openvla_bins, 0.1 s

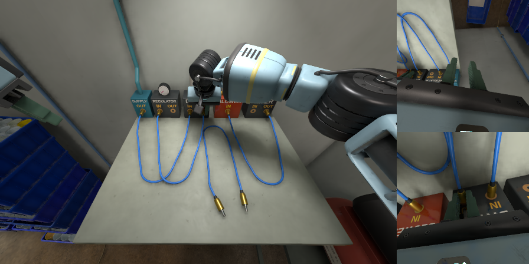R 20 -84 549, 0 43 90, -100 0 0, 14. L -327 -32 287, 10 47 88, -95 -21 22, 25. Base. Head 0 45. Camera 377, 0 -70 -71

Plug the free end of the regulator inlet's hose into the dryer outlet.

128 128 128 128 128 128 68 128 128 128 128 128 128 59 128 128 128 128 128
